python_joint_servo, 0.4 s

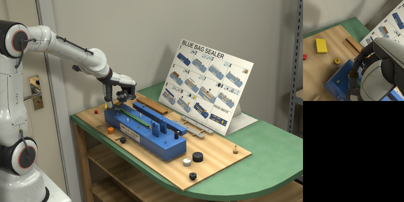R joints -21 4 121 -17 20 11, 584 212 77, 2 0 -100, 96 27 2, 6, tips 21 46 155, 28 85 157, 9 63 99, -14 58 89, -31 58 79. Torso joints 457. Base. Camera -321 -1293 960, 52 73 -44, 80 -60 -5
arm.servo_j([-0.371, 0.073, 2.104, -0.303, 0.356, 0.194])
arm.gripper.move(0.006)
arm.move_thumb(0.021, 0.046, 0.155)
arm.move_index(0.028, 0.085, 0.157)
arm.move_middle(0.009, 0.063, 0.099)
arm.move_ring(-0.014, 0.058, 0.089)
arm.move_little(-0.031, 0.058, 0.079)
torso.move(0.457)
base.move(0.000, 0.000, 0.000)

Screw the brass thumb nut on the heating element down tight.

arm.servo_j([-0.372, 0.072, 2.104, -0.307, 0.356, 0.199])
arm.gripper.move(0.013)
arm.move_thumb(0.026, 0.041, 0.155)
arm.move_index(0.024, 0.090, 0.157)
arm.move_ring(-0.014, 0.058, 0.088)
arm.move_little(-0.030, 0.058, 0.079)
